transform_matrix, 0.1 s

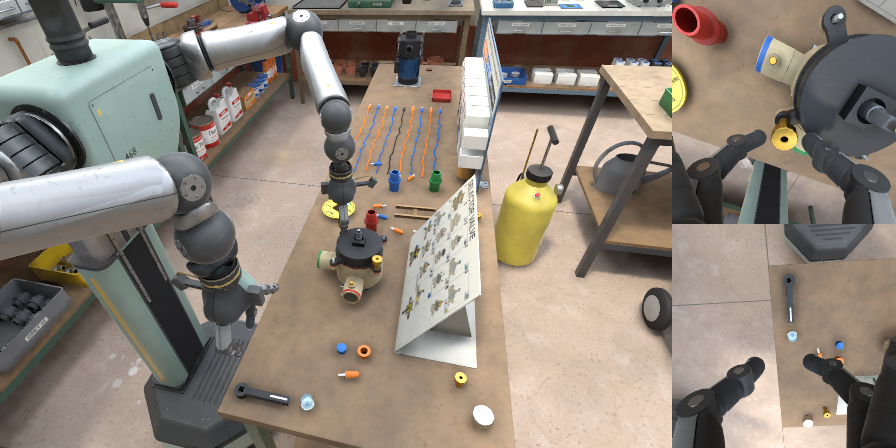R 453 -299 291, 1 0 -100, -1 100 0, 36, tips 0 -28 145, 23 99 133, 0 26 147, -23 101 131. L 518 175 162, -1 -1 -100, 33 -94 0, 34, tips 0 26 145, 23 -102 129, 0 -25 147, -23 -102 129. Base. Camera 722 -619 857, -21 73 -65, 97 23 -5
right matrix: -1.000 -0.013 0.005 0.453 -0.013 1.000 0.005 -0.299 -0.005 0.005 -1.000 0.291; gripper: 0.036; thumb: 0.000 -0.028 0.145; index: 0.023 0.099 0.133; middle: 0.000 0.026 0.147; ring: -0.023 0.101 0.131
left matrix: 0.943 0.331 -0.006 0.518 0.331 -0.943 -0.006 0.175 -0.008 0.004 -1.000 0.162; gripper: 0.034; thumb: 0.000 0.026 0.145; index: 0.023 -0.102 0.129; middle: 0.000 -0.025 0.147; ring: -0.023 -0.102 0.129
base: 0.000 0.000 0.000

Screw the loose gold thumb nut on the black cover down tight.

right matrix: -1.000 -0.013 0.005 0.453 -0.013 1.000 0.004 -0.299 -0.005 0.004 -1.000 0.291; index: 0.023 0.103 0.129; middle: 0.000 0.027 0.147; ring: -0.023 0.103 0.129
left matrix: 0.697 0.718 -0.004 0.519 0.717 -0.697 -0.008 0.174 -0.008 0.003 -1.000 0.162; thumb: 0.000 0.027 0.145; ring: -0.023 -0.102 0.130
